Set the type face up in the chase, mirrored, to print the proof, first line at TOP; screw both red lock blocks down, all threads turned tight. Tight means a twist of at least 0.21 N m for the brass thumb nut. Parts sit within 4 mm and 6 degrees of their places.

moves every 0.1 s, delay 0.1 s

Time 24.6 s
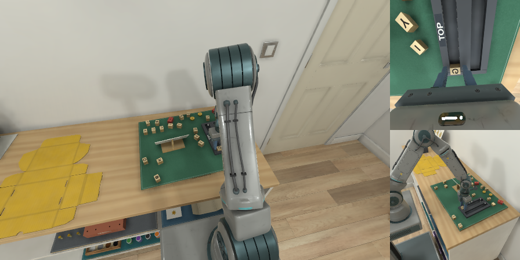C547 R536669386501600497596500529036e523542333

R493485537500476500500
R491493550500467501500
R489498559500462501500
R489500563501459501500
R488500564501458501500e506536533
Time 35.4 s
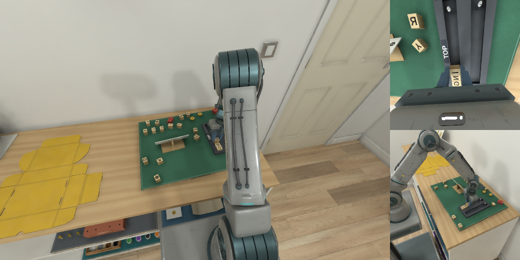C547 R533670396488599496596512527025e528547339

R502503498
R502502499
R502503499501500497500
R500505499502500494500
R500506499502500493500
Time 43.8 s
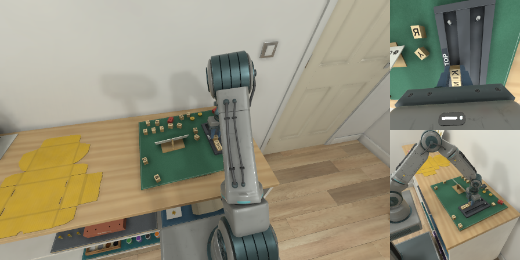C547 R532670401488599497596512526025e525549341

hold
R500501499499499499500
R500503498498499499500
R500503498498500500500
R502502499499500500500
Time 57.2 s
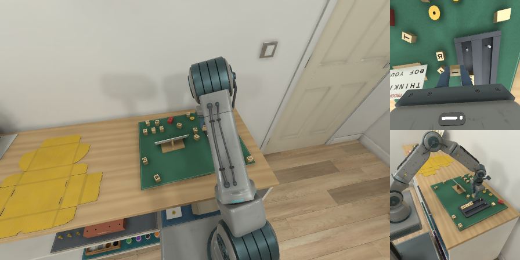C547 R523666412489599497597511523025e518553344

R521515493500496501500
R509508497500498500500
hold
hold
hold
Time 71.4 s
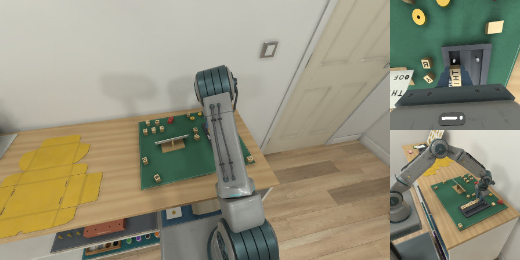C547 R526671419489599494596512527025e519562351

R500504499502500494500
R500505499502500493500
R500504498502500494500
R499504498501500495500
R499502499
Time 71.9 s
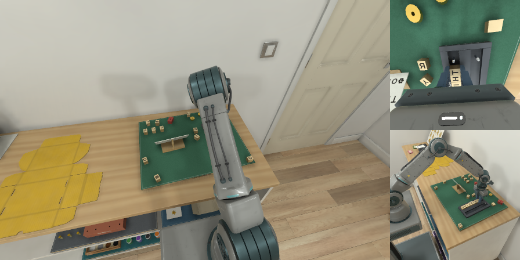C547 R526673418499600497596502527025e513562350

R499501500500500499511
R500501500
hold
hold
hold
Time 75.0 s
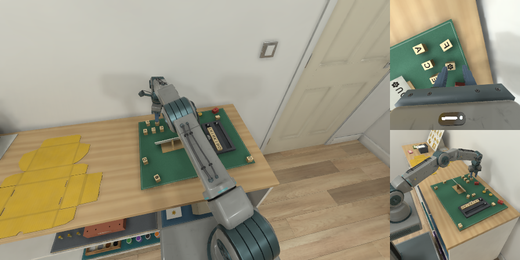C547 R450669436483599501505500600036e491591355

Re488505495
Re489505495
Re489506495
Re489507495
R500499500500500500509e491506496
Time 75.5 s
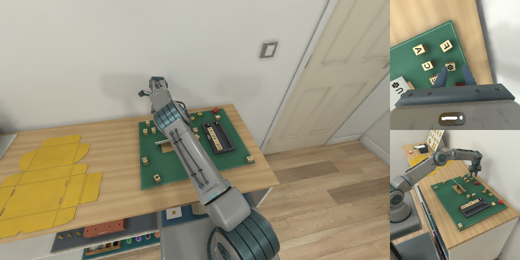C547 R450669436483599501505500600036e485594352

R500493500
R499487500500500499500
R497482500500501494500
R495482499499500489500
R494489498499500489500
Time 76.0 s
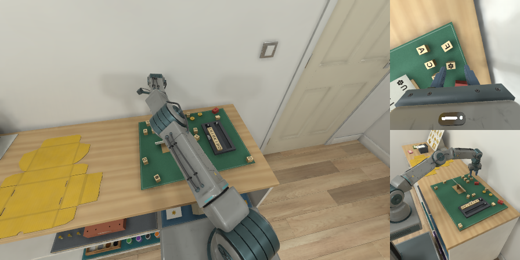C547 R448663436489599501505500600045e485598353

R497497498500500491500
R499500498500500495500
hold
hold
hold
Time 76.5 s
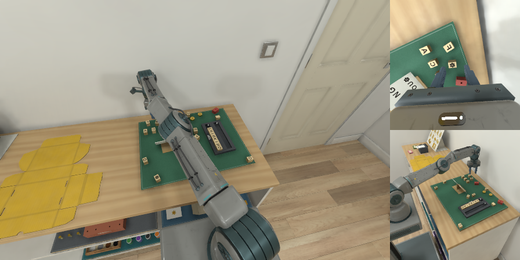C547 R447662435500600500505500600045e488607357

hold
R500501500500500500491
R501507499500500502500
R501514497500499505500
R501516493500498506500
R502517494500498505500
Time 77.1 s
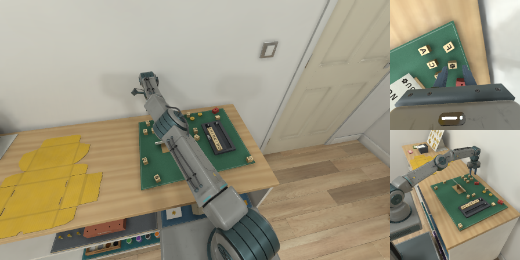C547 R447666434495600500504500600036e482598352

R502510497
R500503498500500501500
hold
hold
R501505501
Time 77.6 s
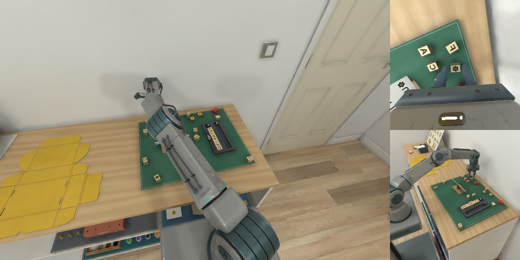C547 R448669432491600500503500600036e481596350

R501510501
R500512501
R499510500
R500507500
R500503500500500500481
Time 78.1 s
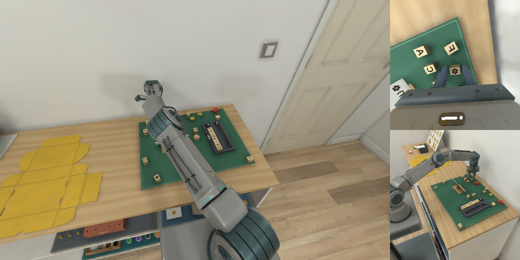C547 R448674433491600500503500600036e481599351

hold
hold
hold
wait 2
R500493499
R503485498500501500500
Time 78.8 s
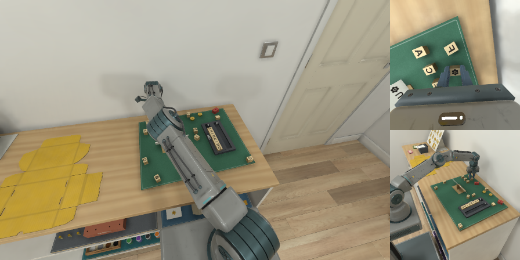C547 R448674433491600500503500600025e481598351

R511474495500504500500
R522468491500508499500
R537472484500513498500
R549481478500518497500
R557491475501521497500
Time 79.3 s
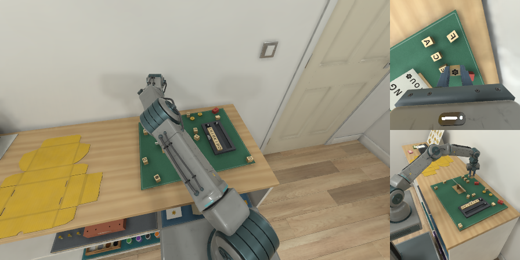C547 R460661428493600502518500598025e480577341

R562497473501522497500e501464476
R564500472501523497500e503471480
R564500473501524497500e506475484
R565500473501524497500e508478487
R565501473501523498500e509481490
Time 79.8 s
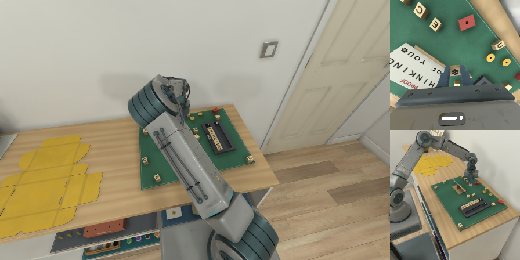C547 R493659413499600506557496582025e483560331

R564501473502523498500e510483492
R564501473502523498500e512485495
R564502473503523498500e513488498
R563505474503523498500e514491502
R556514476503521499500e515497509
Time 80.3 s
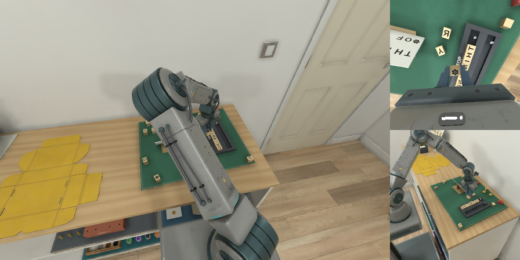C547 R528660398506599510586490550025e490552329

R548522480503518499500e516503515
R535523485502513499500e513505515
R521517491501507499500e509505511
R509508496500503500500e504503506
R502502499500501500500
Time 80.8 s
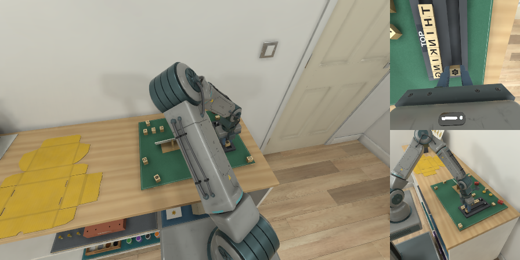C547 R547670390510599512596488527025e496554335

hold
hold
R501500500499500500500
R503498499498499499500
R504498499497499499500
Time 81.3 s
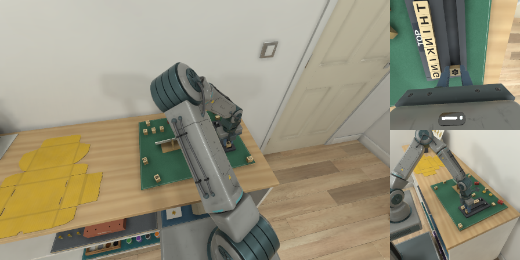C547 R548670390510599511596488527025e495555335

R502501499
R501503499
R499502499
R498502499500500502500
R499504499499500504500
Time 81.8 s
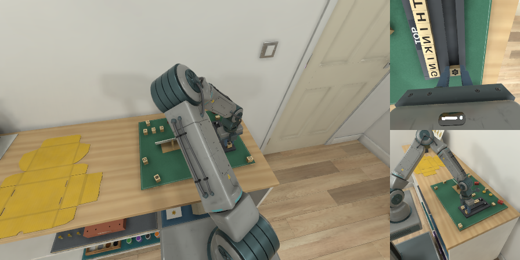C547 R548670389510599509595488528025e496555336

R501505499498500506500
R501505499498500507500
R501504499498500507500
R501503500
R501501500500500501511
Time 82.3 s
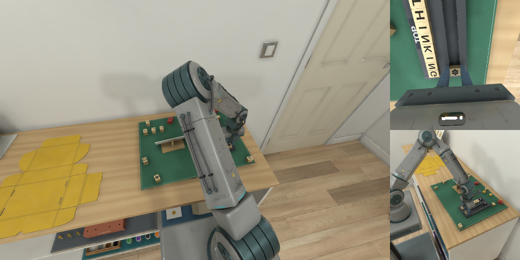C547 R549673389499600505596499528025e502555340

hold
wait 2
R500500500
hold
hold
R500495500
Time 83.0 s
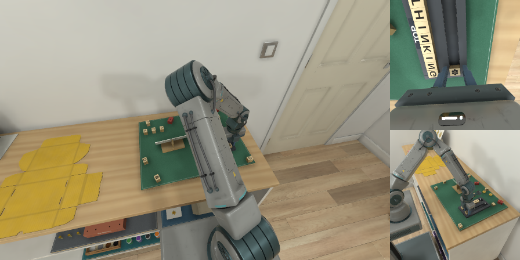C547 R549673389499600506596499528036e503555340

R499489501500501501500
R493484507500506501500
R487484516500513501500
R477489527500523501500e477515501
R469496536500531502500e472525506
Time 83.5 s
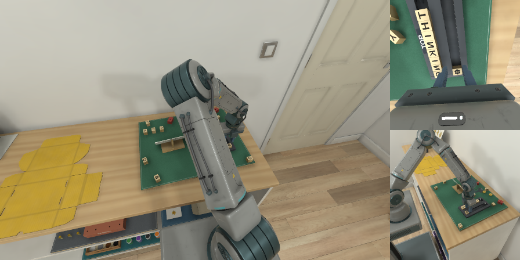C547 R545666394498600506599501514036e497556338

R463500542500535503500e473530509
R461500545500538503500e477532510
R461499546500539503500e481533511
R459500546500540504500e485534512
R460500546500540504500e491534514
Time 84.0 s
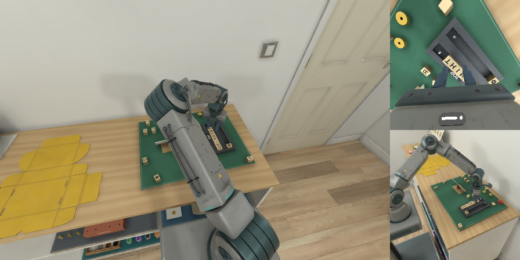C547 R525666417498600507586505449036e485574344

R461500547500540504500e497534516
R461499547500540504500e502534517
R461500546500539504500e509535520
R465503542500535504500e515534521
R471505537501530504500
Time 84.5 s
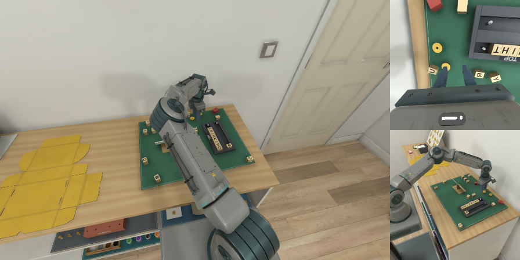C547 R503666441497600507529508405036e488593354

R480507526501522503500
R488508516501514502500
R495505508501507501500
hold
hold
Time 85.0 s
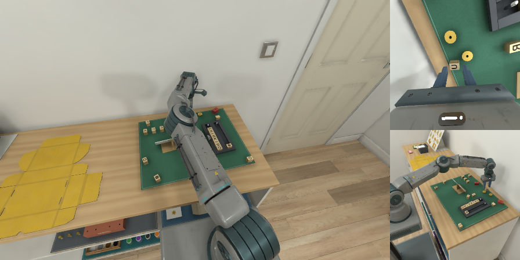C547 R495670451496600508500508400036e493601358

hold
hold
hold
R500505501500499498500
R501510501500499496500
R501512501
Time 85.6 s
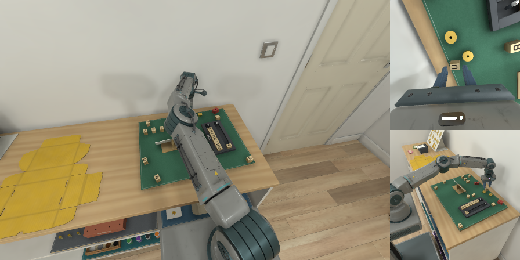C547 R495671451498600509501509400036e493603359

R500509501500500499500
R500506501
R500504500500500499481
hold
R500500500500500500500
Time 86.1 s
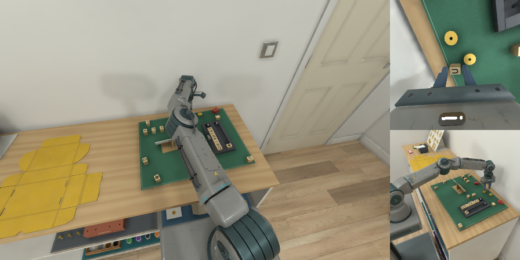C547 R495675451500600509501509400026e493605359

hold
hold
hold
R500493499500500500490
R502485498500498500500
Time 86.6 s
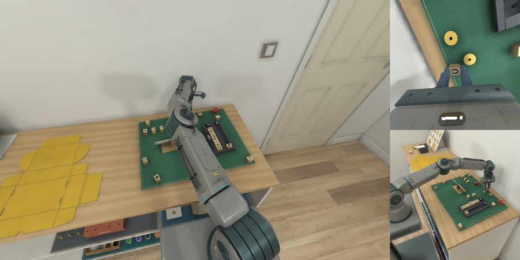C547 R495675451500600508501508400025e493604359

R508475491500492499500
R516471483499485498500e485473485
R526475471499474496500e479467480
R536485461498464495500e479464476
R542494453497458494500
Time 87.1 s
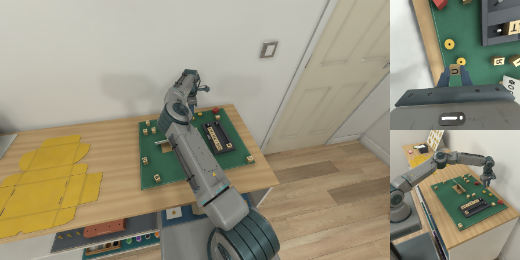C547 R504662442501600508532508405025e485588351

R545499450496455494500
R547501448496454494500
R547501448496453494500e505464482
R547501449495453494500e510466485
R546503450495454494500e516467488
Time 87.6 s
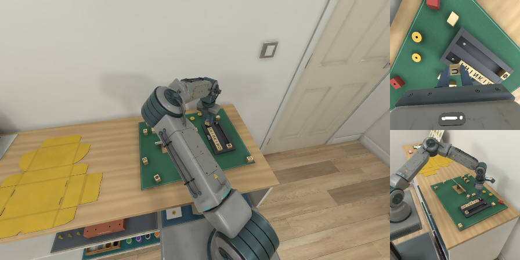C547 R528662415505600506592497461025e486568340

R543510455495458495500e520472492
R536517461495464496500e521481498
R525518473496474497500e517490502
R516514484498484498500e511496503
R508508493499493499500e505499503
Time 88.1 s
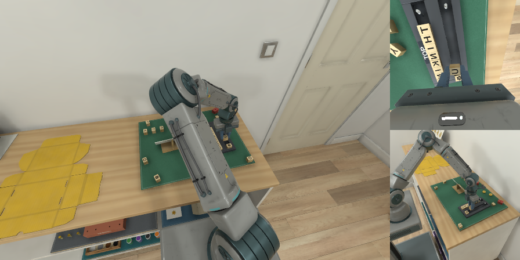C547 R546668395510600503597490524025e495558339

Re501500502
R500500500500500500500
hold
R500500500
R500502499499500499500
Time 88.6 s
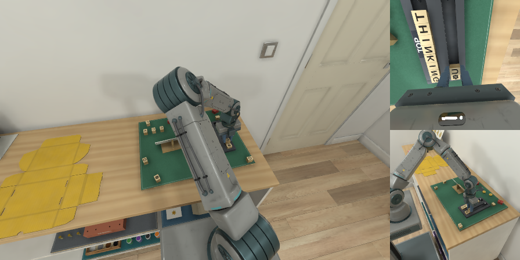C547 R547670394510599503596490528025e495558339

R500504498498500498500
R499503498499500498500
R499502498
R500503498499500502500
R500504499498500506500
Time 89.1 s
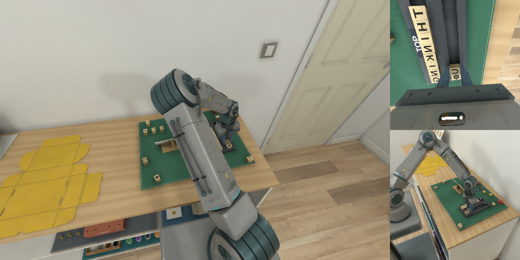C547 R547671393511599501595489528025e494560340

R500505499498500507500
R501505499498500507500
R501504499499500505500
R501502500499500503500
R501501500500500501511
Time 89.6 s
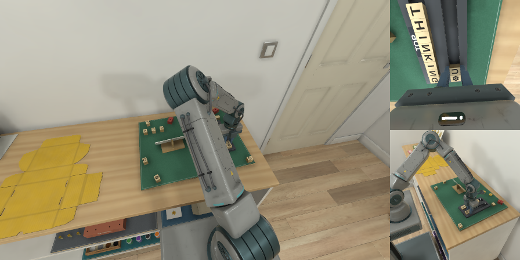C547 R548673393501600498596500528025e501559343

hold
hold
R500499499
hold
R500500500
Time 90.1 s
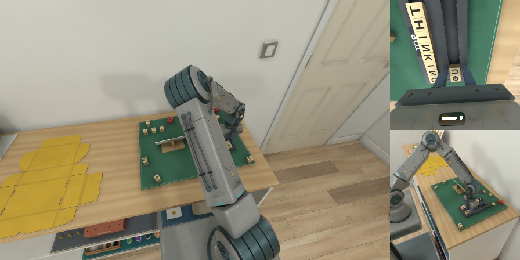C547 R548674393501600498596500528036e501559343

hold
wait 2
R501494500
R502488498
R508484491e501491491
R516484483500501500500
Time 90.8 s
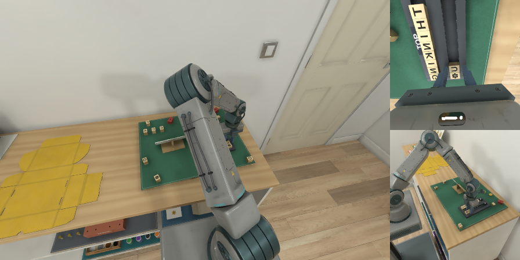C547 R549669391501600498596500528036e502557341

R527489473501502500500
R536496464501502500500
R539502461501502500500e525486498
R535505464e524491501
R526507474500501500500e520496502
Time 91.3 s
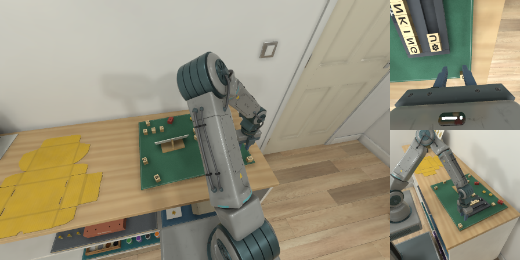C547 R567668374500600500597500525036e513549338

R516507484500501500500e514500503
R507505493
hold
hold
hold
R502501502
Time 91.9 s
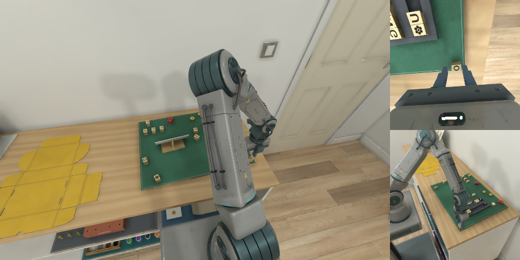C547 R571669369500600500597500524036e516548339

R503503503500499500500
R502506502
R501508501
R500508500
R500508500
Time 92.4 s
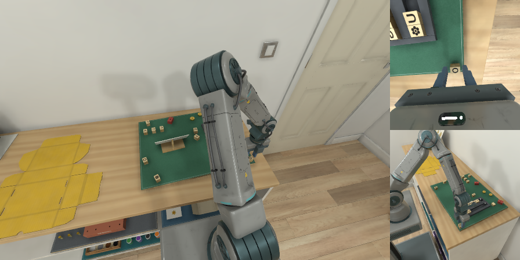C547 R572672370500600500597500525036e518550341

R500506500
R500503500500500500481
hold
R500500500
hold
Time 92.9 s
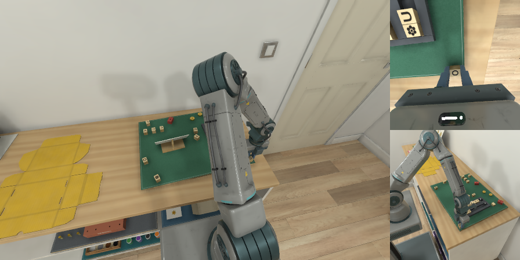C547 R572674370500600500597500525025e518551342

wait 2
R500494501
R499486502
R493476508500499499500e486491487
R485471516501499498500e478492484
R474476528501499497500e471498488
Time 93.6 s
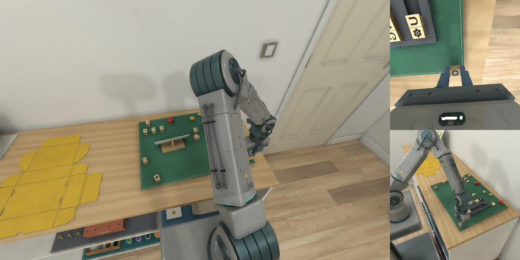C547 R570667373501600500597499526025e513548337

R466486538501499496500e467508495
R461495544501499495500e465516501
R461501545502499495500e467521504
R467510537502499496500e475523508
R476518528501499497500
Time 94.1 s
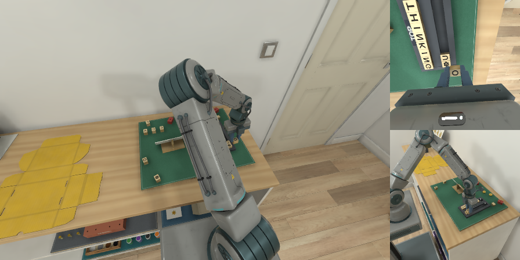C547 R551662394510600503596490527025e496556338

R486518517
R494515507
R499508502501500500500
hold
hold
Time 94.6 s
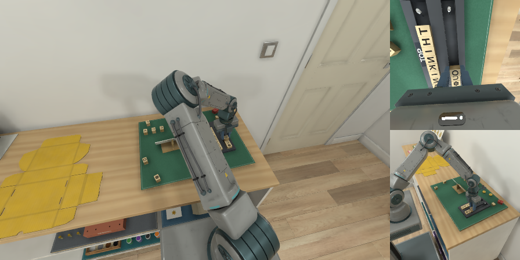C547 R546670400512599504595488528025e494562341

hold
hold
R500502499498500499500
R500503498497500499500
R499503498
R499502498
